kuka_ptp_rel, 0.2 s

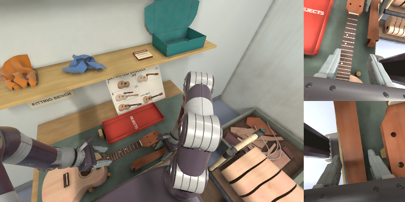R joints 38 23 47 116 57 30 -8, 239 -210 59, -2 55 -84, 100 2 -1, 58. L joints 2 11 25 132 76 41 17, 304 55 184, 1 -64 -77, -100 -2 0, 58. Torso joints 778. Base. Camera 12 -37 803, 60 -31 -74, -46 -89 0

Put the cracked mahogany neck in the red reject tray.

L: PTP_REL {A1 5.67, A2 -2.19, A3 -2.64, A4 2.52, A5 -7.43, A6 1.98, A7 2.59}
L: GRIP(58.4)
